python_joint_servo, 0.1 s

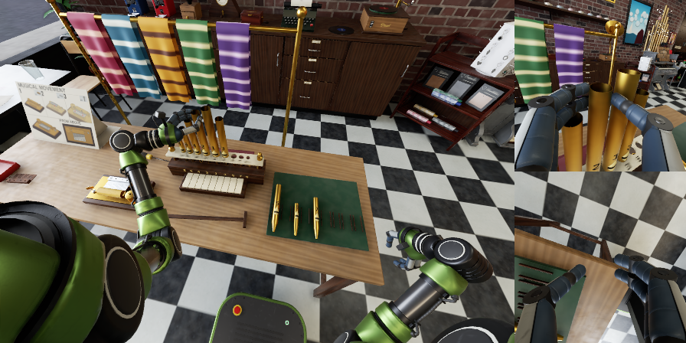R joints 40 -6 129 35 -98 125, 392 -406 71, 5 -8 -100, -90 -43 -1, 39, tips 0 -29 145, 12 28 146, -12 27 146. L joints 37 23 99 95 -99 32, 651 360 329, 92 -40 0, -40 -92 0, 28, tips 0 22 144, 12 -22 146, -12 -22 146. Torso joints 551. Base. Head 11 52. Camera 107 15 770, 61 12 -79, 20 -98 0
right.servo_j([0.701, -0.098, 2.252, 0.607, -1.704, 2.188])
right.gripper.move(0.039)
right.move_thumb(0.000, -0.029, 0.145)
right.move_index(0.012, 0.028, 0.146)
right.move_middle(-0.012, 0.027, 0.146)
left.servo_j([0.641, 0.395, 1.733, 1.662, -1.722, 0.560])
left.gripper.move(0.028)
left.move_thumb(0.000, 0.022, 0.144)
left.move_index(0.012, -0.022, 0.146)
left.move_middle(-0.012, -0.022, 0.146)
torso.move(0.551)
base.move(0.000, 0.000, 0.000)
head.move(0.201, 0.902)

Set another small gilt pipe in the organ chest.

right.move_index(0.012, 0.027, 0.146)
left.servo_j([0.644, 0.421, 1.692, 1.684, -1.763, 0.551])
left.gripper.move(0.032)
left.move_thumb(0.000, 0.024, 0.144)
left.move_index(0.012, -0.025, 0.146)
left.move_middle(-0.012, -0.025, 0.146)
